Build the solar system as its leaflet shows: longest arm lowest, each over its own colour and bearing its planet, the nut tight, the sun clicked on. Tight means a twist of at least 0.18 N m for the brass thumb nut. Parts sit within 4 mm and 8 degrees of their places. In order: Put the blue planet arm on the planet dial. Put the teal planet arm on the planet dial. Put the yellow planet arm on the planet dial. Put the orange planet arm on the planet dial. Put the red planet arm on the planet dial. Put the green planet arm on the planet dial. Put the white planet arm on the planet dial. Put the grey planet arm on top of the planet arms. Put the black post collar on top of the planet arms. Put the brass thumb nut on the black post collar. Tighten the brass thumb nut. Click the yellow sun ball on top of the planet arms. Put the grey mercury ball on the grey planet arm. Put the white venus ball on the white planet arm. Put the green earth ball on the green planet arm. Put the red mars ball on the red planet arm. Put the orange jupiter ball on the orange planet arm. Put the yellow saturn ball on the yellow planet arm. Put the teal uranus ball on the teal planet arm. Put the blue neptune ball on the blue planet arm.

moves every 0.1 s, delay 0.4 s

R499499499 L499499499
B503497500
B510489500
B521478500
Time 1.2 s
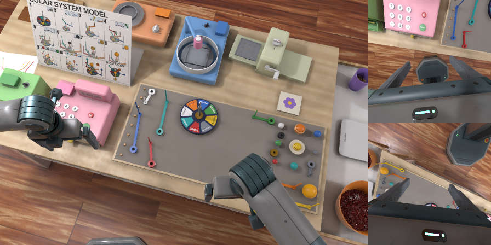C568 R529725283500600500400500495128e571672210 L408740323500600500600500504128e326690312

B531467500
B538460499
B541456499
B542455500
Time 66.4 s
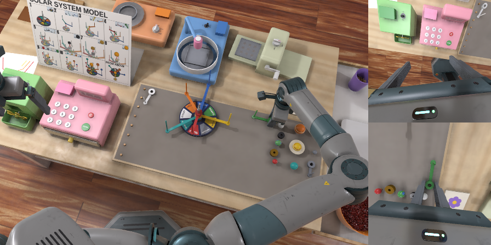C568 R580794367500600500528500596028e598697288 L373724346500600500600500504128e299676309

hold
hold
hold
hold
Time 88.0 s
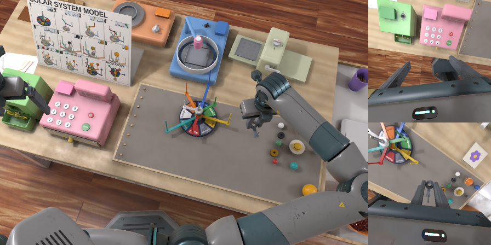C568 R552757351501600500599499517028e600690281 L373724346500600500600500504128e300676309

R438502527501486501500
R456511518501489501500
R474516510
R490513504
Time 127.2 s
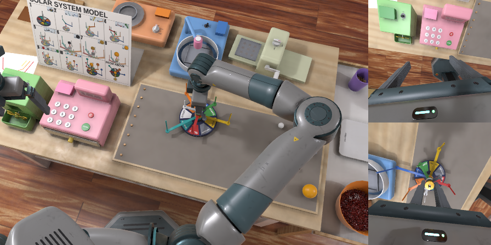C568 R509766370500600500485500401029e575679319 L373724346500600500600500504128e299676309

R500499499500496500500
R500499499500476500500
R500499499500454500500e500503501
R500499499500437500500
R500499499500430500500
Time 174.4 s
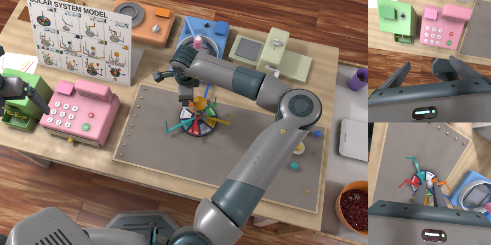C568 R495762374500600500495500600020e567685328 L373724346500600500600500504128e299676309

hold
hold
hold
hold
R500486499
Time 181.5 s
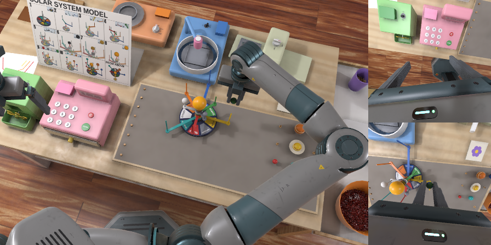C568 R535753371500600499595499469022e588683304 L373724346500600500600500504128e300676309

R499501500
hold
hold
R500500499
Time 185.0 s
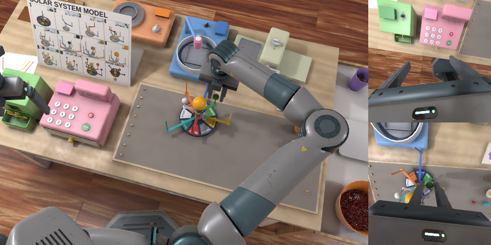C568 R523762378500600500594500467034e580686315 L373724346500600500600500504128e299676309

R553497450500497500500
R559512445500497500500
R560520443499497500500
R558526444499497500500
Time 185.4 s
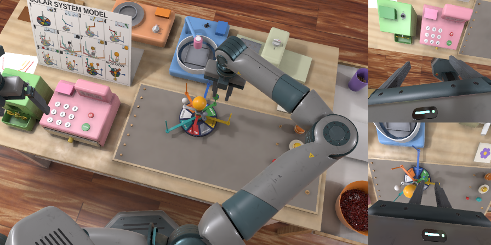C568 R529752373500600500595500468034e584683310 L373724346500600500600500504128e299676309

R557530445499497499500
R556534446500497499500
R554536447500497499500
R550537451500497500500
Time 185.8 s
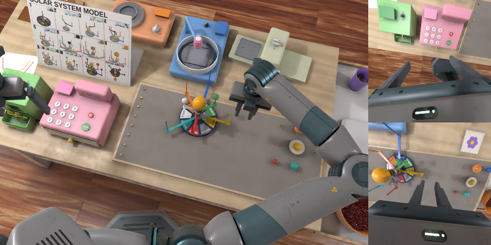C568 R546755357500600501596501471034e597689288 L373724346500600500600500504128e299676309

R544536457499497500500
R533531468499497500500e501513460
R522523478e500510475
R511513489500499499500
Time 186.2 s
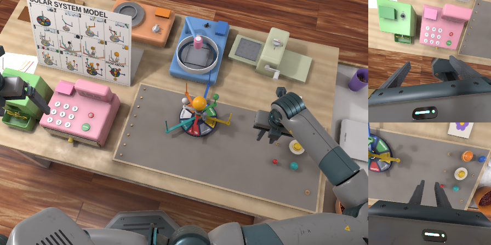C568 R568768337500600501597500475034e605698263 L373724346500600500600500504128e299676309

hold
hold
hold
R499499499
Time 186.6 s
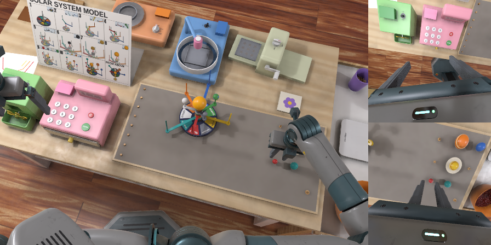C568 R579778326499600500598501478034e606704246 L373724346500600500600500504128e299676309

R499500499
R499507499
R499515499
R499526499
R500531499
R500529498
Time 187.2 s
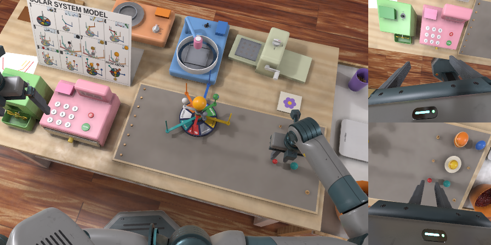C568 R580779326500600500598500479034e606704245 L373724346500600500600500504128e300676309

R500521499
R499511498
hold
hold
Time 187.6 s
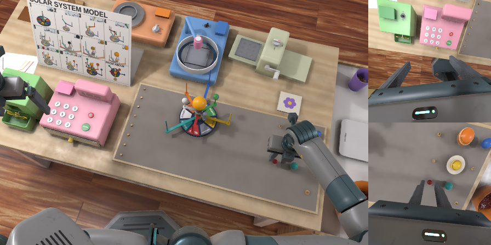C568 R580787326500600499598500479034e606704246 L373724346500600500600500504128e300676309

hold
R499499500500500500466
hold
hold
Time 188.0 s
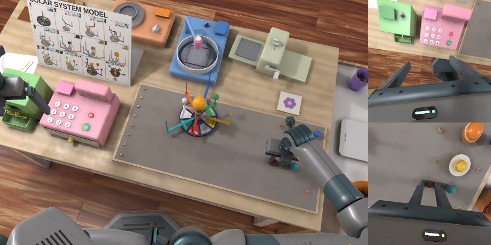C568 R580793325500600500598500479034e606704247 L373724346500600500600500504128e300676309

hold
hold
hold
R499489499
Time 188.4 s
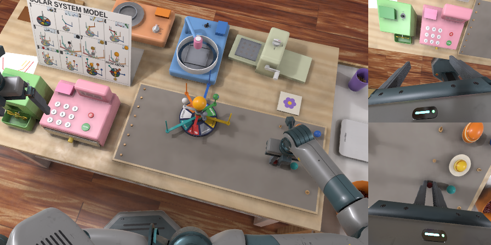C568 R580793325500600500598500479018e606704248 L373724346500600500600500504128e299676309

R497479500501497500500
R488470503501485500500
R475467507500471500500
R459465512500455500500
R445463516499445499500
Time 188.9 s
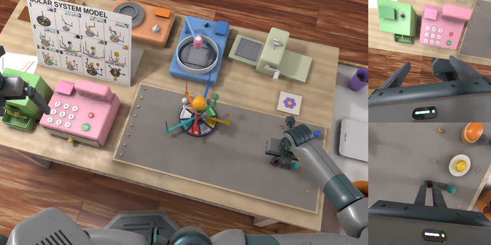C568 R580791326500600500598500479018e606704248 L373724346500600500600500504128e300676309

R435462519500440500500
R429461521500441500500
R427462522500443501500e486476567 Le501501501
R426464522499445500500
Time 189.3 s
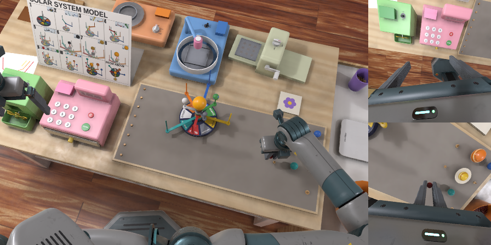C568 R571780328500600500599500515018e606703250 L373724346500600500600500504128e299676309

R425466522500446500500
R424468522500445500500
R424472522500442501500e463472573
R427476522499440501500e458473570
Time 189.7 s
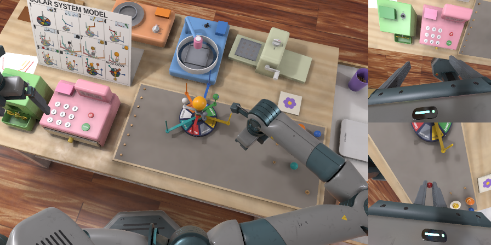C568 R547768336500600500566499575018e604697269 L373724346500600500600500504128e300676309

R436483519500442501500e458478560
R447490516500448501500
R463500510501462501500
R476507506500476501500
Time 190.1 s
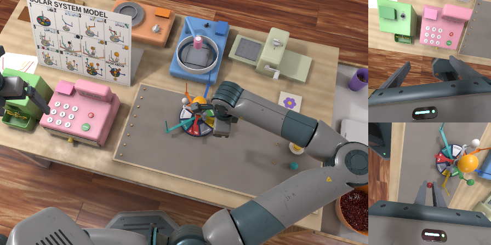C568 R521757344501600500505500600018e594687294 L373724346500600500600500504128e300676309

R488507502500488500500
R495504501
R499500500501499500500
hold
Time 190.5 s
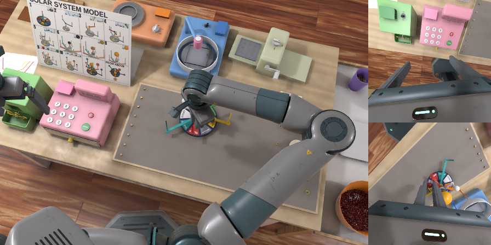C568 R504755349500600500450500587018e581681312 L373724346500600500600500504128e299676309

R500499499
hold
R500502499
R501504499
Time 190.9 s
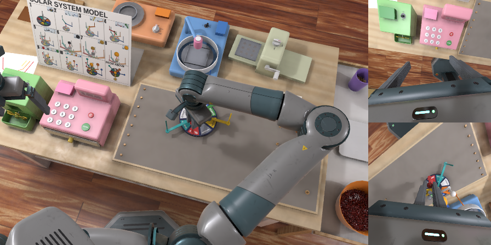C568 R502757350500600500444500583018e579682315 L373724346500600500600500504128e299676309

R501506499
R501506499
R500506499
R500506499
R500506499
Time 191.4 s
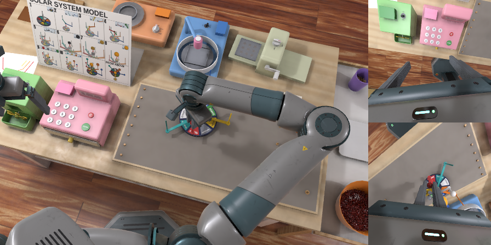C568 R502757350500600500444500583018e579682315 L373724346500600500600500504128e299676309

R500506499
R500506500
R500506500
hold
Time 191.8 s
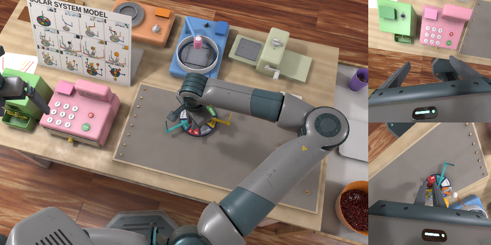C568 R502760350500600500444500583018e579683315 L373724346500600500600500504128e299676309

hold
hold
R500499499
hold
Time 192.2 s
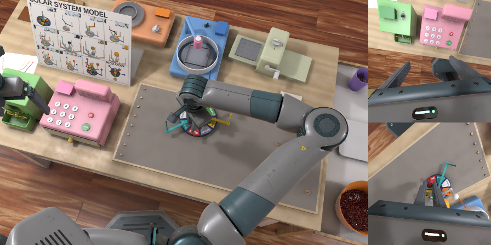C568 R502762350500600500444500583018e579684315 L373724346500600500600500504128e299676309

hold
hold
R500499499500500500512
hold
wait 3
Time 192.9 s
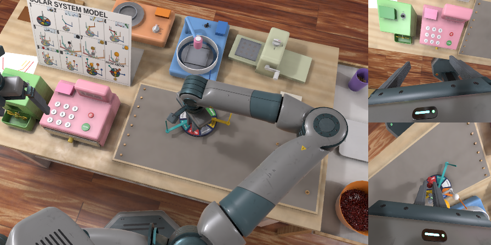C568 R502762350500600500444500583018e579685315 L373724346500600500600500504128e299676309

hold
hold
hold
R500500499
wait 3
R501487499
R505476500500499500500
R518467501500496500500
R535468501500493500500
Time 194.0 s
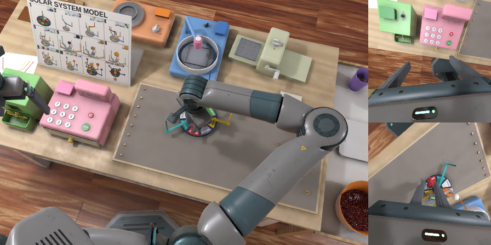C568 R502762350500600500444500583030e579685315 L373724346500600500600500504128e299676309

R556477502500490500500
R571488504500489500500e534510452
R579500504500489500500e533515449
R581507504500490499525e530516449
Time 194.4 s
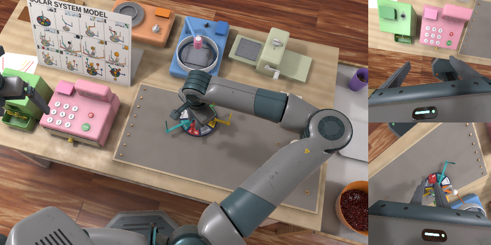C568 R505755350500600500442500582030e581683313 L373724346500600500600500504128e299676309

R581513504500490499500e524518454
R580515505500490499500e520518458
R580518505500491499500e516518463
R580521504500491498500e512516469
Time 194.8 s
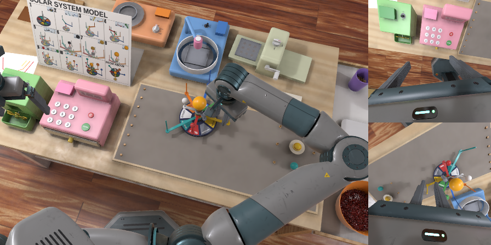C568 R529751352499600500432499574032e592685298 L373723346500600500600500504128e299676309

R580523504501491498500e509512473
R579525504501491498500
R577526505501491499500
R576527504501490499500
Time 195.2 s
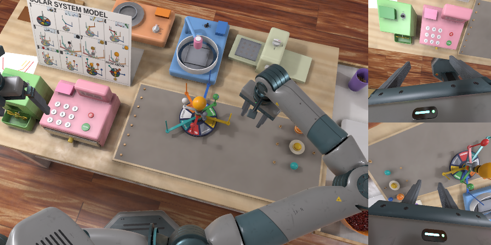C568 R556756354499600500424499565055e600691282 L373724346500600500600500504128e299676309

R571528504501490498500
R563527504501490498500
R547524503500492498500
R531519502
